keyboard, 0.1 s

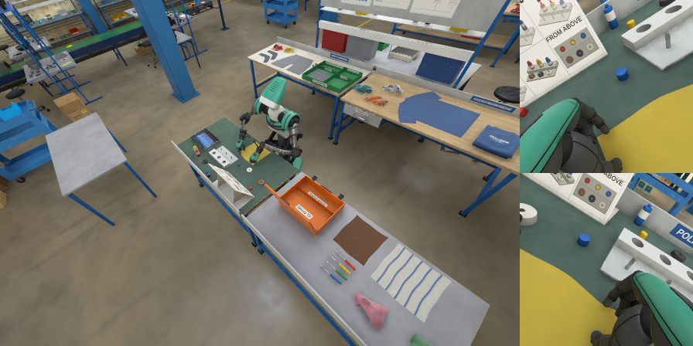R -379 1635 1630, 13 98 -12, -73 1 -69, 23, tips 15 20 124, 15 73 126, 7 44 74, -10 41 66, -22 39 60. L -253 1633 1477, -10 99 14, 77 -1 63, 23, tips 15 -20 124, 15 -73 125, 6 -44 74, -10 -40 66, -21 -39 60. Base. Camera 1656, -9 78 62, 99 12 0

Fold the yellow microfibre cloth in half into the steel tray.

R> d3 f2 w2 x1 L> f3 x1
